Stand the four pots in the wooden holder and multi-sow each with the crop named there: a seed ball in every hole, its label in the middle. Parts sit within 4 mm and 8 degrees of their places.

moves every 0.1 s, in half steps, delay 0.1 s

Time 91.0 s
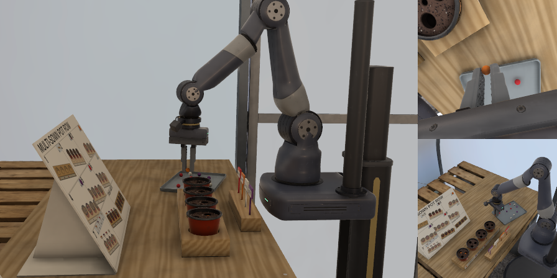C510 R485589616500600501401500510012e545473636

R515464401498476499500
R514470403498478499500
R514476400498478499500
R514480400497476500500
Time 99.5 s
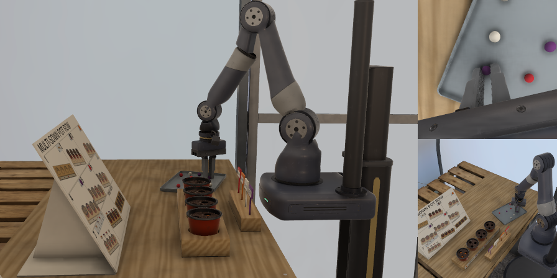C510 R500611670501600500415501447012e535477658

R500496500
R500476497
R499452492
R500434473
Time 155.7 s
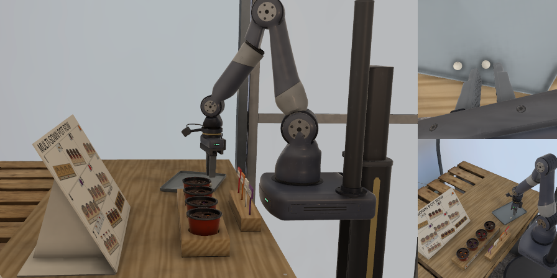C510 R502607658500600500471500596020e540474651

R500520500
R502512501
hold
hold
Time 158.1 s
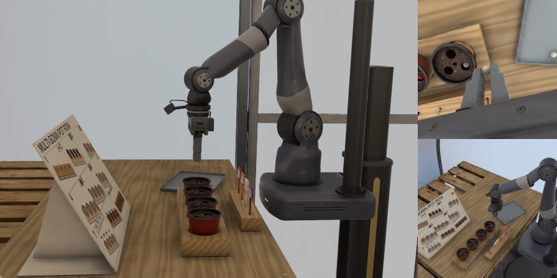C510 R491582607500600501489499599011e552471637

R485544436
R490550460497502500500
R496544483
R498530499
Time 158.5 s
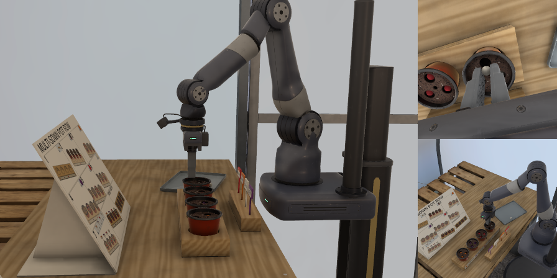C510 R488592595500600501492499600011e541476627

R500512503
hold
hold
R502500501500500500509
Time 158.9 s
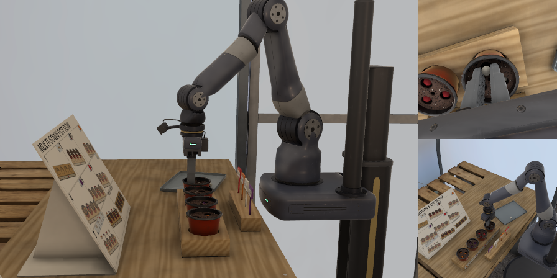C510 R488594595500600500492500600011e540476627

hold
hold
hold
R502486504
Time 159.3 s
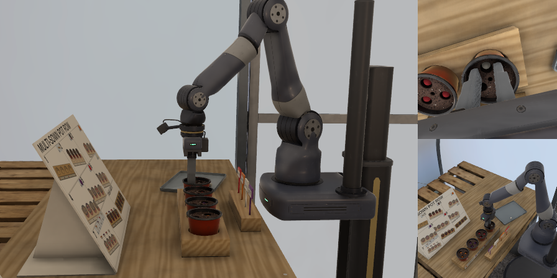C510 R488594595500600500492500600020e540476627

R502464507
R507452528500502500500
R515454561500508500500
R523468589500512500500
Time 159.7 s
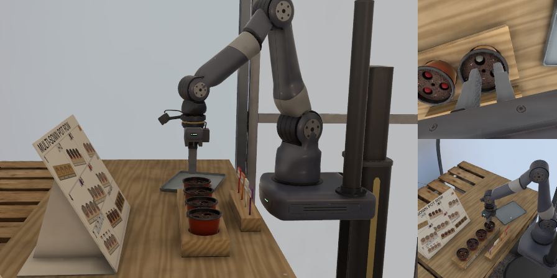C510 R490585602500600500495500600020e547473633

R528486602500516500500
R526506606500518500500
R526520606502518501500
R526530603502518501500
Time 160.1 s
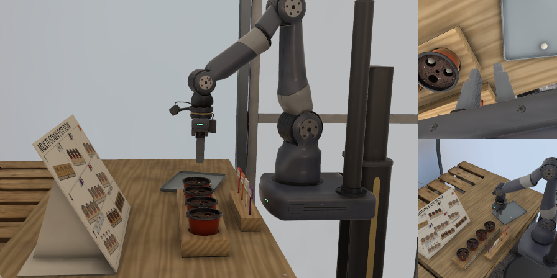C510 R495585624500600499507501600020e556470641

R526540598501518498500
R524554591501518498500
R519568578503516500500
R514566557503510500500
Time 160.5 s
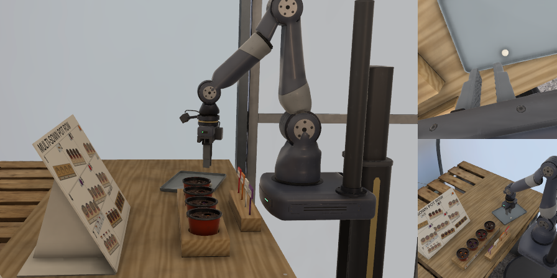C510 R500597644500600499521501598020e551471645

R508556531502504501500
R504538514
R502516504
hold
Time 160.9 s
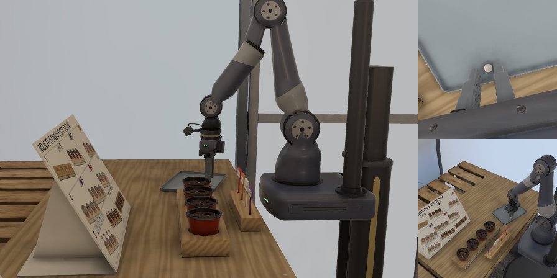C510 R501605648500600500522500597020e543473647

hold
hold
R500512500
R500522500
R502524501
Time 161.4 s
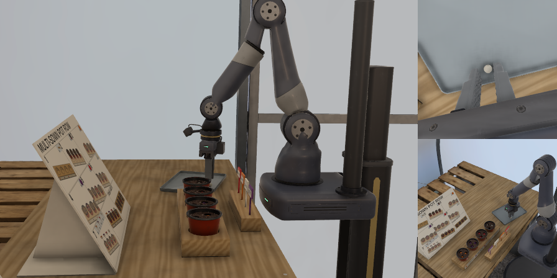C510 R501607648500600500522500597020e540474647

R502520501
R500512500
hold
hold
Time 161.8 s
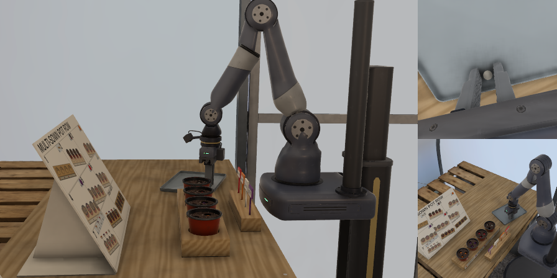C510 R501611648500600500522500597020e537475647

R502498501500500500489
hold
R500500500
hold
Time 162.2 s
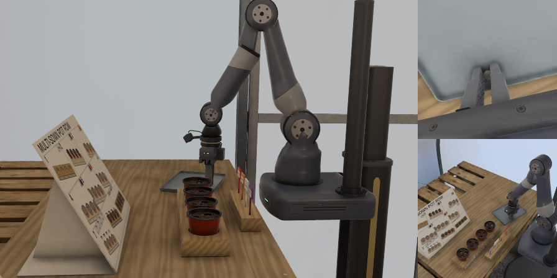C510 R501611648500600500522500597012e537475647

R500496500
R501474498500500500497
R499450492500504500500
R495430472500514500500
R494424449498524499500
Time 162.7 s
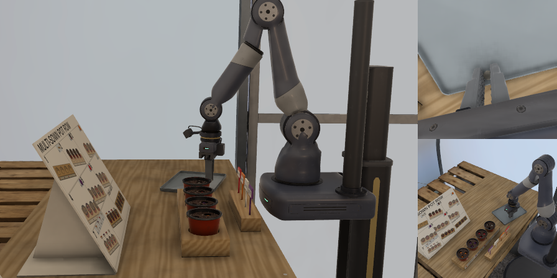C510 R501603646500600500525500597011e547472645

R491428431498532499500
R491442420500536500500
R489454410500538500500
R489464407498538499500
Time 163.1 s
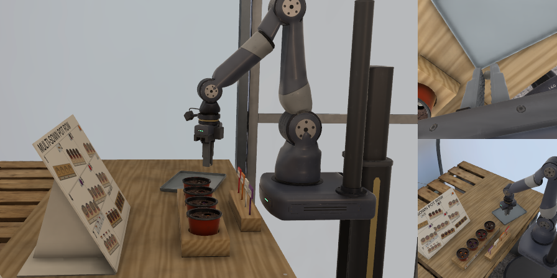C510 R499589630500600501548499588011e557470642

R487472406497536500500
R487480403497538500500
R487492403498538499500
R486504405498536499500
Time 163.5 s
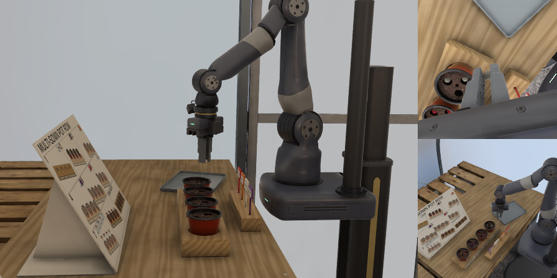C510 R496583609500600501571499571011e554471637

R489526416497526500500
R492546434497516500500
R495550463497508500500
R498542490
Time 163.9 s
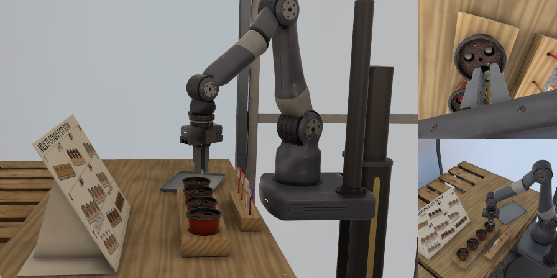C510 R494588594500600501582499558011e546473629

R500524500
hold
R502500501
hold
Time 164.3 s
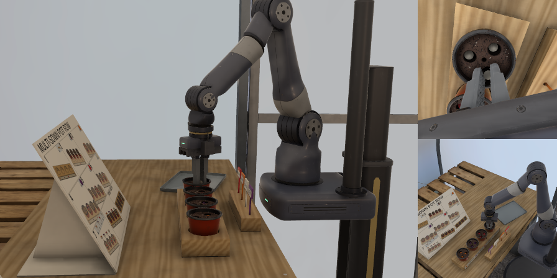C510 R494594592500600500582500557011e543475627

R500500503500500500509
hold
hold
hold
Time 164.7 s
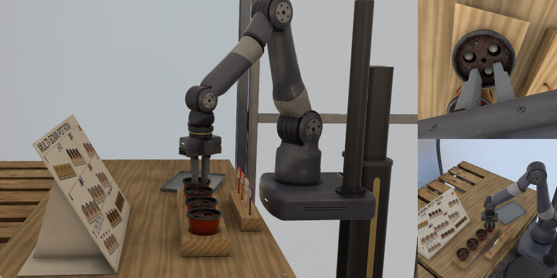C510 R494594592500600500582500557020e543475626

R502494501
R504476501
R507454501500504500500
R521440500500514500500
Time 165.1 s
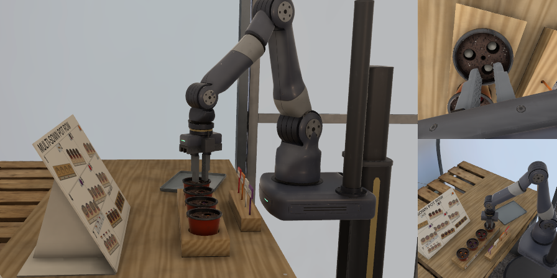C510 R495589592500600500583500556020e546474629

R541438499500526500500
R555448498500532500500
R562462496500534500500
R568474496500536500500
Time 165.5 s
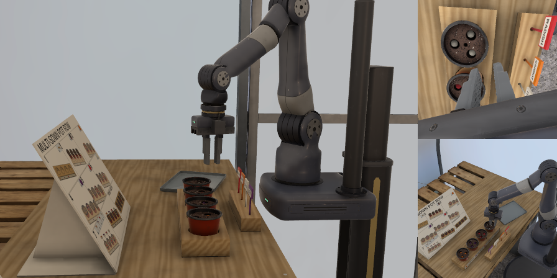C510 R506578591500600500593500536020e559470636

R572484497498534499500
R571502496498532499500
R566518494498532499500
R545530497498520499500
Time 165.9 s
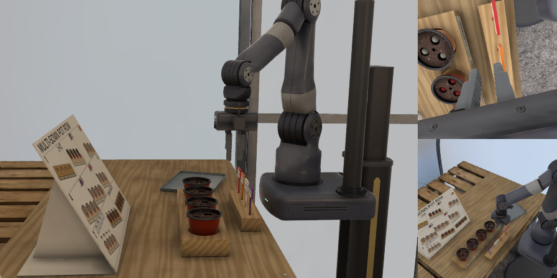C510 R521578590499600500599501511020e567469641

R521532500501508498500
R507522501501502498500
hold
hold
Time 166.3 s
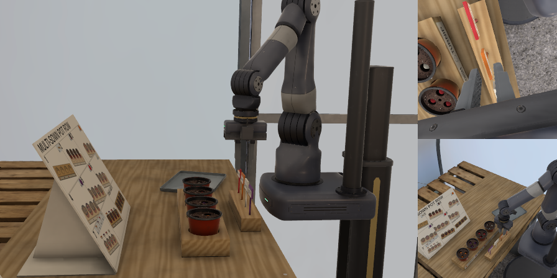C510 R524582590500600501600500507020e565469640

hold
R502520501498502496500
R502542501498504493500
R500546500500504494500
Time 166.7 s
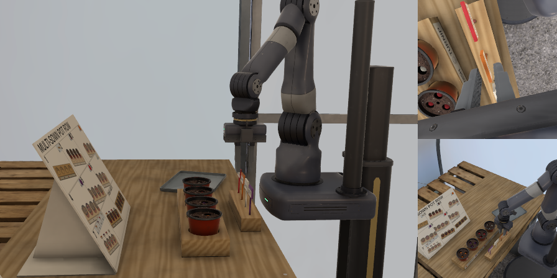C510 R524587590503600500600497506020e562470636

R500536500
R502520501500500500500
R500506503
hold
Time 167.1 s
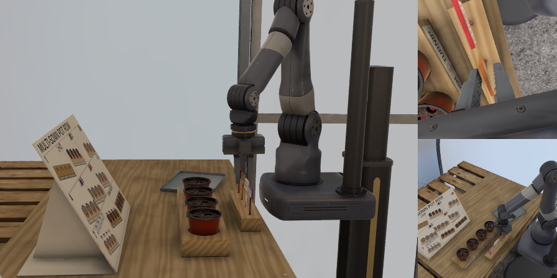C510 R524592590504600500600496505020e559470633

hold
R500500500500500500480
hold
hold
R500498503
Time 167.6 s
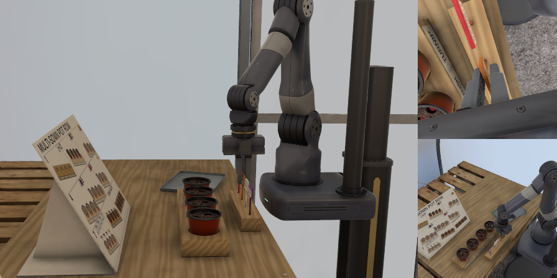C510 R524592590504600500600496505004e559471632

hold
hold
R502498501
R502490501
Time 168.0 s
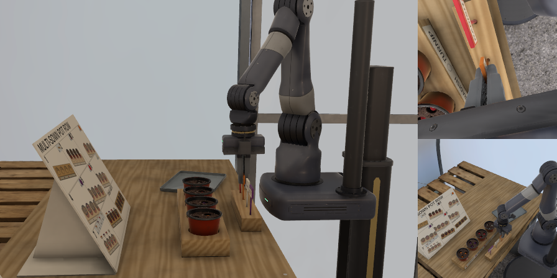C510 R524592590504600500600496505004e559470633

R499478502
R499456502
R496438499
R479426484
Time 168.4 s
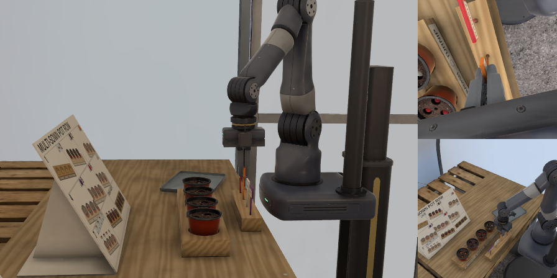C510 R524583590503600500600497505004e564469638

R458424469
R444436451500500500500
R436446436499498502500
R436458425
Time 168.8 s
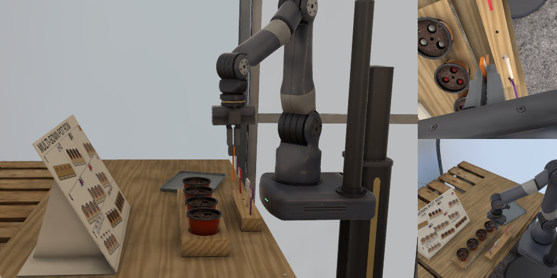C510 R513569579503600500600497506004e560470635

R440466417497500503500
R448476411497500503500
R456482405497498503500
R464490402
